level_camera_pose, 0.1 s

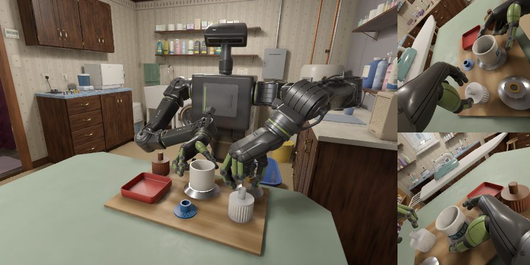R 6 287 570, 32 42 -85, -93 0 -36, 94, tips 15 -8 124, 24 101 126, 6 101 125, -10 41 66, -21 39 60. L 112 252 435, 1 100 0, 100 -1 -3, 36, tips 15 -21 125, 24 -72 126, 7 -72 125, -10 -40 66, -22 -39 59. Base. Camera 355, 1 29 96, 100 -2 0
R501572393532542415407500464094t500500500i500500500m500500500r500500500l500500500 L528563359501600500600499497036t500500500i500500500m500500500r500500500l500500500 B500500500

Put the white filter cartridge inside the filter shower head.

R503574388532542415407500464094t500499500l499500500 L528566359501600500600499497036m500499500l501500499
